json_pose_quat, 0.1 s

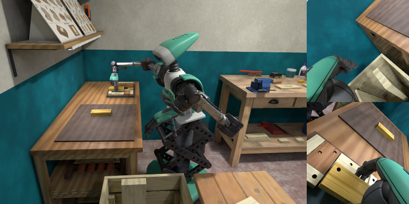R 428 -579 63, 0 0 -100, 11 99 0, 49, tips 15 14 124, 23 79 125, 6 78 125, -10 43 56, -22 42 51. L 294 494 200, 1 0 -100, -95 31 -2, 96, tips 15 12 123, 21 -106 124, 4 -106 125, -13 -107 122, -28 -104 102. Base. Camera 506 1199 649, -22 -90 -38, -97 23 3
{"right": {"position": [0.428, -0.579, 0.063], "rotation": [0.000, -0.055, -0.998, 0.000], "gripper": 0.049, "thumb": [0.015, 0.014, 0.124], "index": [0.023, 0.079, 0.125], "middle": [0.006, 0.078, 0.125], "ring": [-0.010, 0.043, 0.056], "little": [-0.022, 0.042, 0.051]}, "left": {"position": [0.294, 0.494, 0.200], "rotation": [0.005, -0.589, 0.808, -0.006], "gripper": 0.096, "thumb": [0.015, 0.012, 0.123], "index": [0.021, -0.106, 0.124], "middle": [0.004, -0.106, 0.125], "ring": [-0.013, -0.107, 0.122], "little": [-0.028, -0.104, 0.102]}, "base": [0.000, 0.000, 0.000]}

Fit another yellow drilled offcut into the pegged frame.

{"right": {"position": [0.429, -0.582, 0.060], "rotation": [0.000, -0.060, -0.998, 0.000], "gripper": 0.035, "thumb": [0.016, 0.035, 0.121], "index": [0.023, 0.068, 0.124], "middle": [0.006, 0.067, 0.123], "little": [-0.021, 0.042, 0.051]}}
